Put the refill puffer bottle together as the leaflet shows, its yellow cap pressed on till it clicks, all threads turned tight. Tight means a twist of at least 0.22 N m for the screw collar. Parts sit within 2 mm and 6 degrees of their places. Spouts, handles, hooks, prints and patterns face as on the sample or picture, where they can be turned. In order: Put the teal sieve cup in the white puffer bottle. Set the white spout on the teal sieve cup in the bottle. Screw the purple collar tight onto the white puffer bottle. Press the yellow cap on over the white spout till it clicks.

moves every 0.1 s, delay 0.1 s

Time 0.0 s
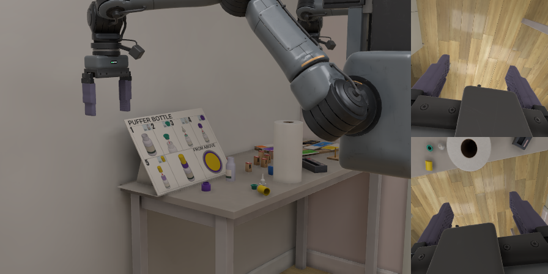C510 R590542733500600500565500576094e646475683 L442544571500600500564500577094e519474565

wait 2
L499500498499500500500
L497501496497499501500
L496501493495498501500
L495500490493497501500
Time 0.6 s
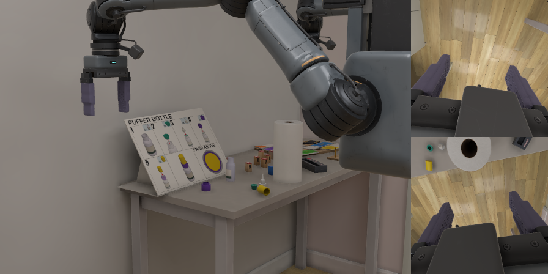C510 R590542733500600500565500576094e646475683 L441544570499600496563504577094e519475567

L493499487491497502500
L491499486489496503500e500505509
L491498484487495503500e500506509
L491495482485495503500e500508511
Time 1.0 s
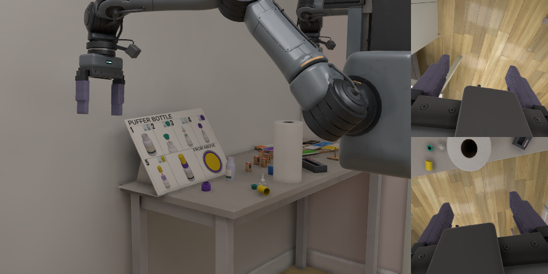C510 R590542733500600500565500576094e646475683 L437544563497598479558519579094e518477570

L490493480484494504500e499510514
L490490481482493504500e500511516
L491487481481492505500e500512516
L492483482480491506500e501514517
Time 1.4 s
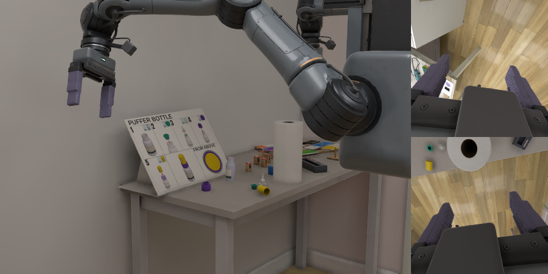C510 R590542733500600500565500576094e646475683 L433539555494588454547543577094e518482576

L494481484479491506500e501516518
L496478488479490507500e501516518
L499476492480489508500e502516518
L501474496481489508500e503516517
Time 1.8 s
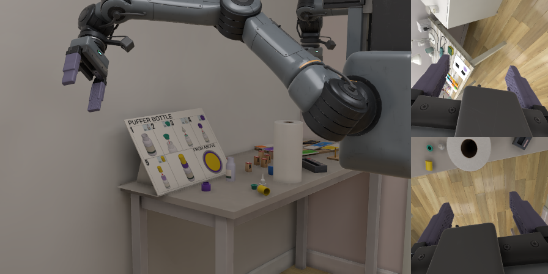C510 R590542733500600500565500576094e646475683 L431529549496569428530570565094e519489584

L504475500482488509500e503517516
L506476503484487510500e503516515
L508478505486487511500e504515513
L510481506489488512500e504512511
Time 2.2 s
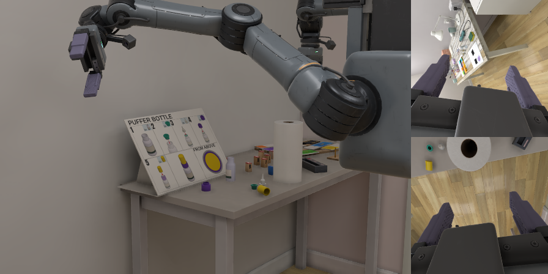C510 R590542733500600500565500576094e646475683 L434519550503550413507587550094e520496590

L511485505492487512500e504511510
L511488504495487513500e503508508
L511491502497487513500e503506505
L511493499499487514500e502504504
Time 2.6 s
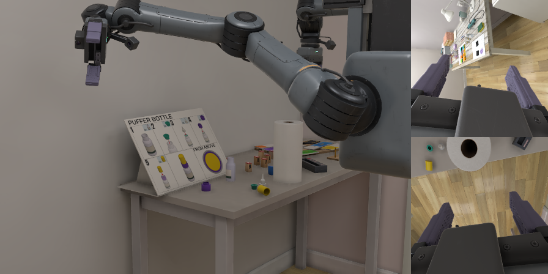C510 R590542733500600500565500576094e646475683 L439513552512543411480589541094e522499594

L510495496500487515500e502501502
L510497494502487515500e502498500
L510499492503487515500e502498500
L511500491503487515500e502497499
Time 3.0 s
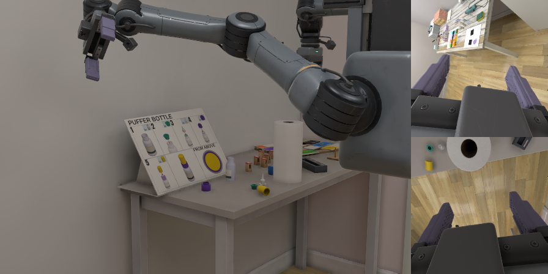C510 R590542733500600500565500576094e646475683 L444512549519550416449578535094e522499594

L511501489503486516500e502496499
L512502488503485517500e501496499
L512505487502484517500e500498499
L513509486499483518500e498503500
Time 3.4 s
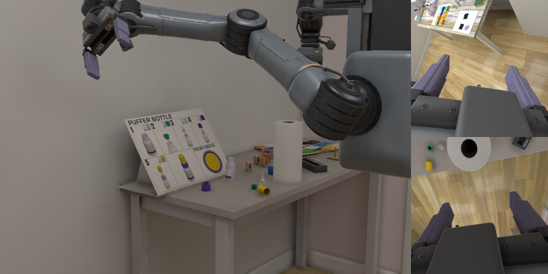C510 R590542733500600500565500576094e646475683 L449513544523558422426563525094e523497593

L514515482494480519500e494512503
L513523479487477518500e488526507
L510527477481478514500e483539508
L507524478478483509500
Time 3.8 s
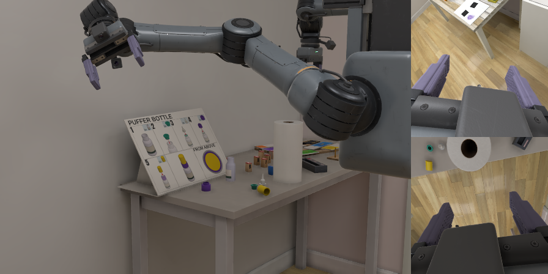C510 R590542733500600500565500576094e646475683 L454523534536548420410539484094e518507596

L504516480476487507500
L502507480475489508500
L501496481474490510500
L499482483471492512500e483549493
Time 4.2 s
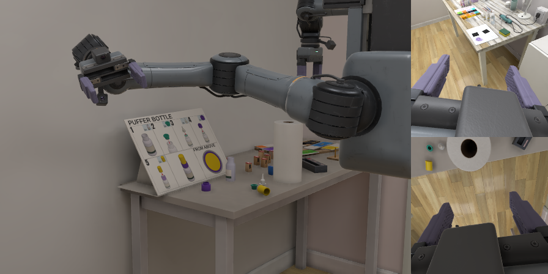C510 R590542733500600500565500576094e646475683 L455525526544525414410518459094e512528597

L498470489470495513500e483547489
L498463497470498513500e486541486
L499459507470500513500e487537485
L500459517470502512500e488535483
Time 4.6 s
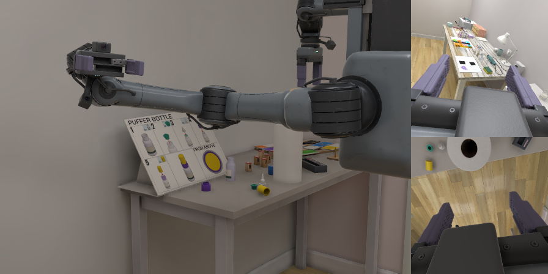C510 R590542733500600500565500576094e646475683 L455507525546489412413475458094e505546591

L500460526470503511500e489533482
L501462535470504511500e490530480
L502465542470505510500e490526479
L504469548469506510500e490522478
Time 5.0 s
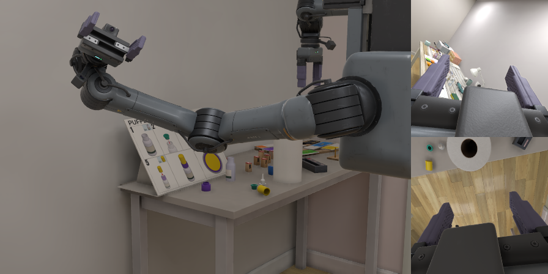C510 R590542733500600500565500576094e646475683 L455493539545461419417448479094e500559582

L508474552467506512500e490521476
L511479554465507514500e489518474
L513487556462509516500
L515498558459512517500
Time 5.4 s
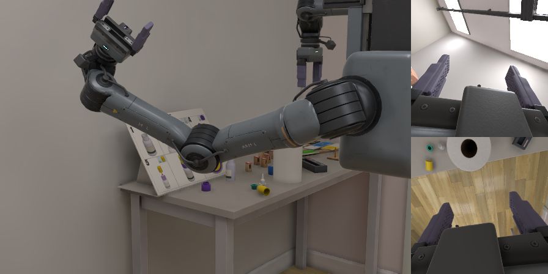C510 R590542733500600500565500576094e646475683 L460484564548433443430432522094e496568571

L517509560456515518500
L518522561454519517500
L517535560452521514500e494517464
L518545558451522511500e496517464
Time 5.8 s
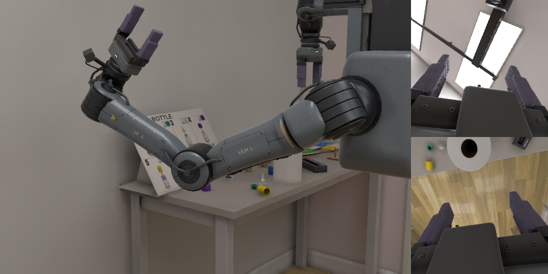C510 R590542733500600500565500576094e646475683 L467494591555419481461455580094e493576556

L520552555451523509500e496512465
L523554552451523507500e495505468
L526551548451522507500e494497472
L530543545453521508500e490488477
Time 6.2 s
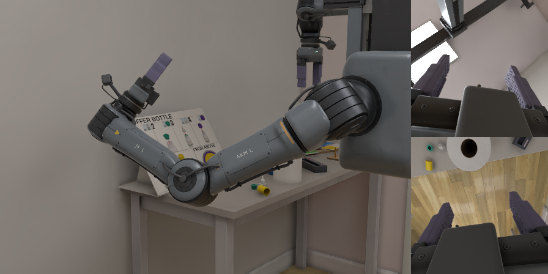C510 R590542733500600500565500576094e646475683 L477517615565426520497524597094e491579543

L532533543454518509500e489480486
L532523541456514510500e487474492
L529517538459510510500e486471494
L525513534461506510500e486467495
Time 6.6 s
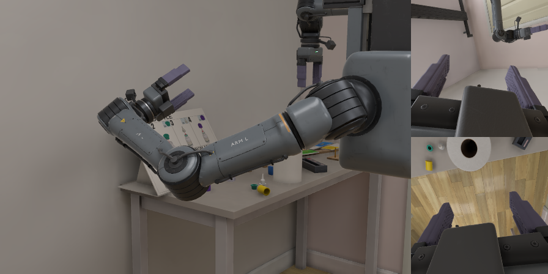C510 R590542733500600500565500576094e646475683 L492532635581463546509584553094e486569538

L519511530463502509500e487465496
L513511526465498508500e489465495
L508513522466495507500e491466494
L504515519468492506500e492467494
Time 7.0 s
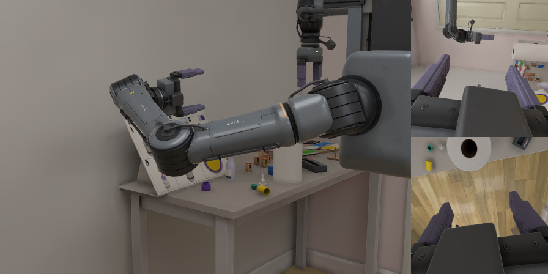C510 R590542733500600500565500576094e646475683 L497538645582495557500600508094e481554536

L501517517469490504500e495468494
L500519514470489503500e496468496
L501522511472488503500e497471497
L503525508473488502500e500474499
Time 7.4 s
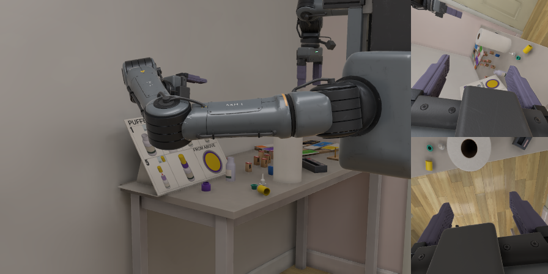C510 R590542733500600500565500576094e646475683 L498547651571528564498593462094e479541535

L506528505474489502500e500474502
L509530502476491503500e500476505
L511531498477492504500e502476507
L511532495477493505500e503476511
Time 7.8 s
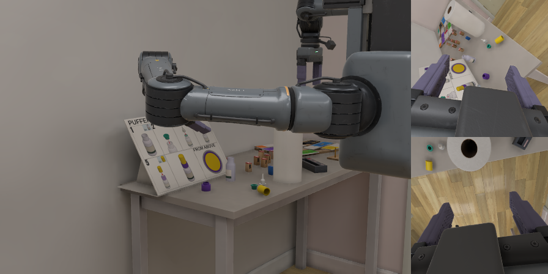C510 R590542733500600500565500576094e646475683 L502562652559557557503569427094e480530536

L510531492478493506500e504476512
L507531489479493507500e505476512
L504530486480493508500e505478511
L500527484482493508500e506479511
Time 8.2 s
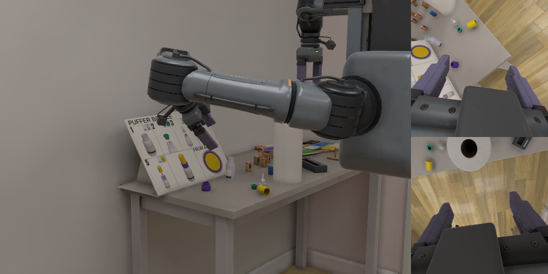C510 R590542733500600500565500576094e646475683 L505576647546579541506543410094e482520542

L497524482483493508500e506480509
L494521481484492509500e507480509
L492519481485492509500e507481508
L489516481487492509500e507482508
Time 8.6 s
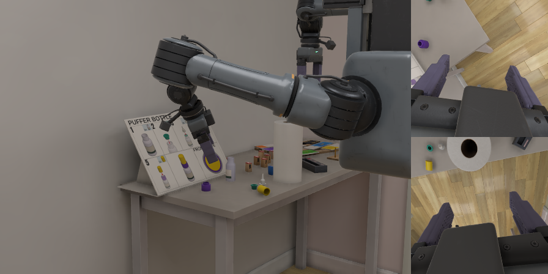C510 R590542733500600500565500576094e646475683 L502584639533591527513524404094e484512545

L488513481488492509500e507484506
L488511481489493509500e507485506
L487509481490493508500e507486505
L487507483492493508500e506487504
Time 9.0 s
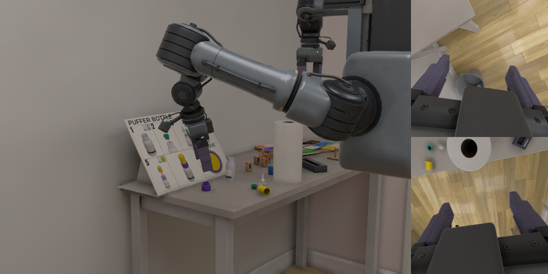C510 R590542733500600500565500576094e646475683 L497589631518597514522510403094e487505548

L488505484493494508500e506488504
L488503485493494507500e506489503
L489503487494495506500e505491503
L491502489496496505500e504492502
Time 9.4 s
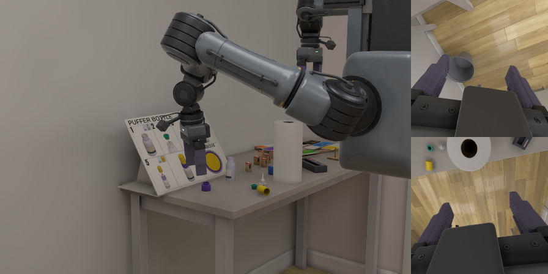C510 R590542733500600500565500576094e646475683 L491591624506600505530503405094e490500549

L492501490496496504500e503494501
L493500492497497504500e503495502
L495500495498498503500e503496501
L497500496
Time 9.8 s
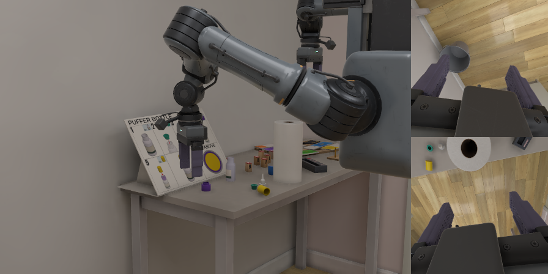C510 R590542733500600500565500576094e646475683 L488591621501600501535501406094e491498549

L499501498499499501500
hold
L500500500
hold
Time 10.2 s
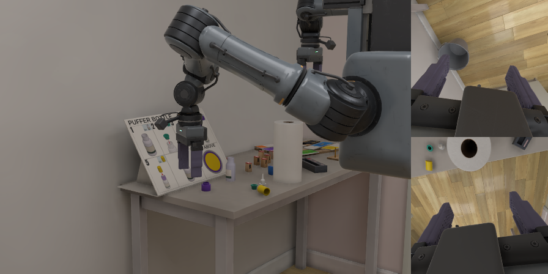C510 R590542733500600500565500576094e646475683 L488592620500600500535500406094e491498549

hold
B501499498
B504497489
B509494475
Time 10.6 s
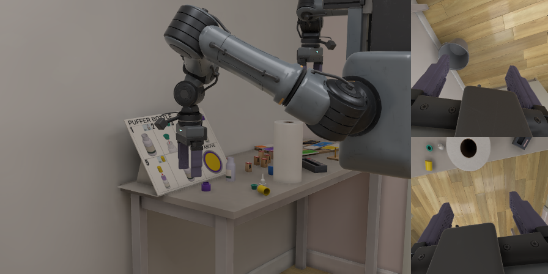C510 R592542733500600500566500576094e647475683 L488592622500600500534500406094e491498552

B514490461
B518486449
B521483439
B523481433
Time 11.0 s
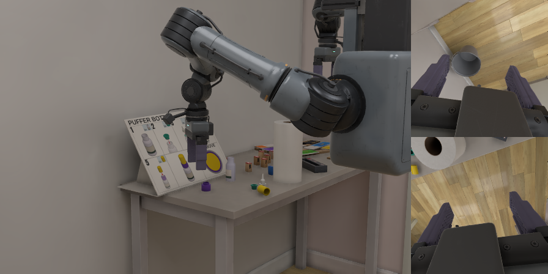C510 R615542744500600500576500565094e662475686 L496591650500600500520500402094e487498580

B524480430
B524480429
B523482432
B521484439
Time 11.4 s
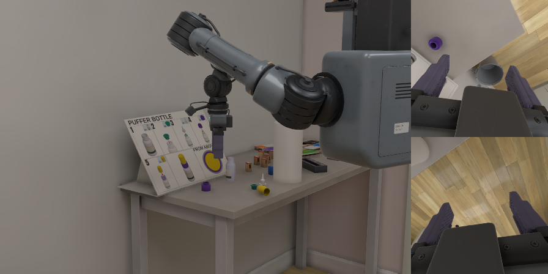C510 R654542754500600500590500545094e684475686 L516591691500600500495500400094e490498620

B518486448
B514489459
B510493473
B505496487
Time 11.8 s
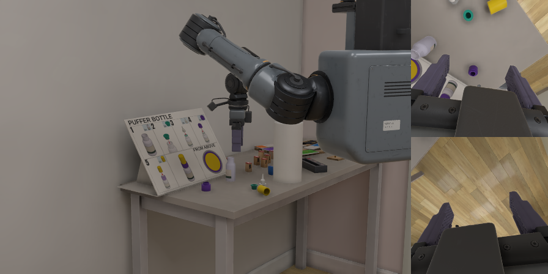C510 R672542755500600500594500535094e696475683 L528591707500600500485500401094e496498644

hold
hold
hold
hold
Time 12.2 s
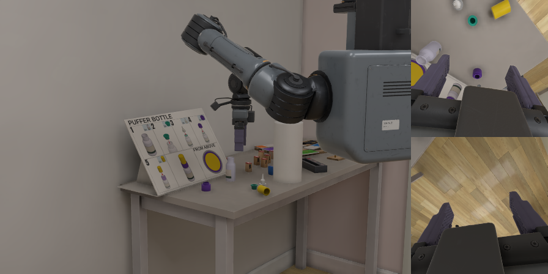C510 R673542755500600500594500534094e697475683 L529592707500600500484500401094e496498645

hold
hold
L504509501500497500460
L509521503500493500460
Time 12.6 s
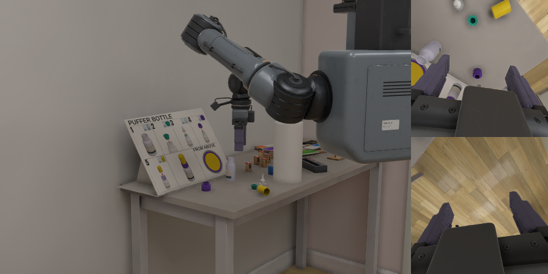C510 R673542755500600500594500534094e697475683 L529593708500600500486500401094e497499645

L515532505500488500460
L518539507500485500500
L518543507500485500460
L517541506500485500462e509525519
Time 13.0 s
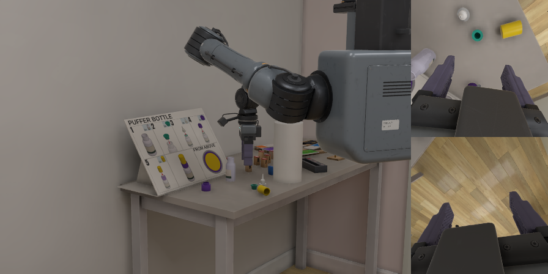C510 R673542755500600500594500534094e697475683 L536610711500600499507499400064e499509654

L515531505501487500500e508519514
L511520504501491500500e506513509
L505510502
hold
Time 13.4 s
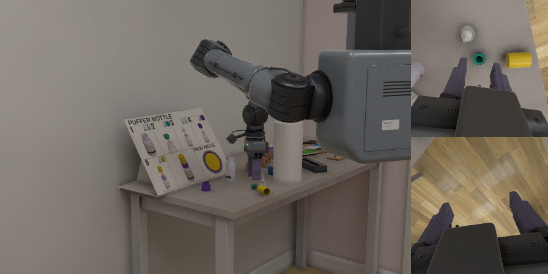C510 R673542755500600500594500534094e697475683 L541620712500600500521500402040e503516659

hold
hold
hold
L501507500
L501514500
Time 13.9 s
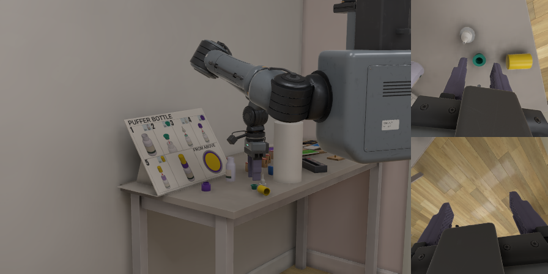C510 R673542755500600500594500534094e697475683 L541621712500600500521500402040e503517659

L501516499
L500514500
L500508500
hold
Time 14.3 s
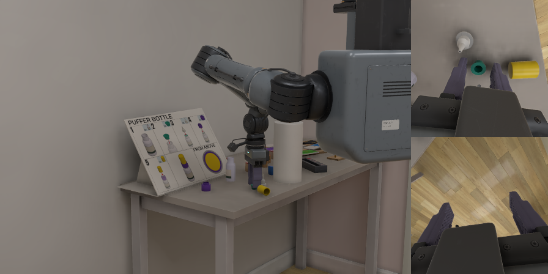C510 R673542755500600500594500534094e697475683 L542626712500600500520500402040e503520660

hold
L500500500500499500482
hold
hold
hold
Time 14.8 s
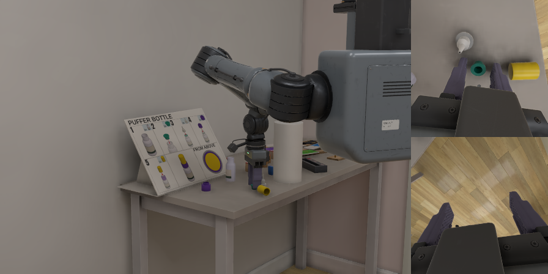C510 R673542755500600500594500534094e697475683 L542626712500600500521500402040e503520660

hold
hold
L500498501
L498490504500496500500
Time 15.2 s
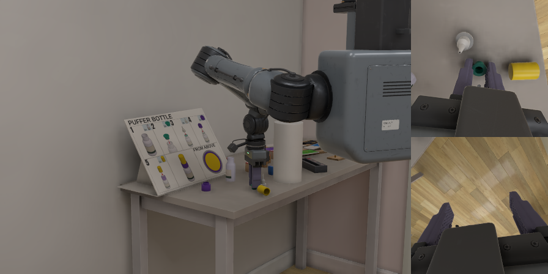C510 R673542755500600500594500534094e697475683 L542626712500600500521500402023e503520660

L494480509500492500500
L486472519500487500500
L480469530500483500500e508488502
L477468535500481500500e513489505
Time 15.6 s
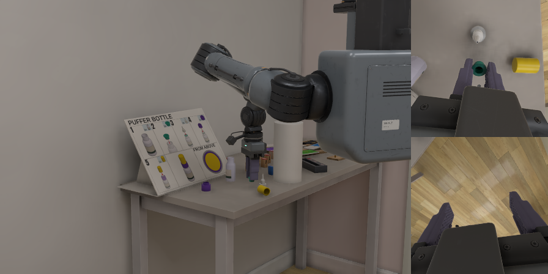C510 R673542755500600500594500534094e697475683 L536615720500600500540500408024e504516660

L476468536500481500500e516493508
L476470535500481500500e520496511
L478475534500482500500e525499514
L483488526500486500500
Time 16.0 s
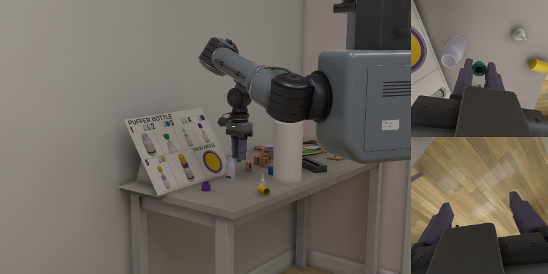C510 R673542755500600500594500534094e697475683 L527603734500600500562500421024e513514665

L489500516500490501500
L493503507500494501500
L498501503
hold
